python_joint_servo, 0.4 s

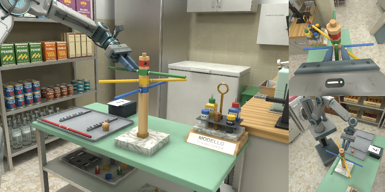R joints -27 29 -10 84 127 -65 100, 671 41 320, 42 -67 -61, -85 -52 0, 26. Torso joints 512. Base. Camera 261 -908 482, 42 87 -26, 90 -43 2
arm.servo_j([-0.473, 0.503, -0.173, 1.470, 2.223, -1.129, 1.749])
arm.gripper.move(0.026)
torso.move(0.512)
base.move(0.000, 0.000, 0.000)

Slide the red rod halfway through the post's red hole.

arm.servo_j([-0.568, 0.411, -0.149, 1.587, 2.210, -1.204, 1.837])
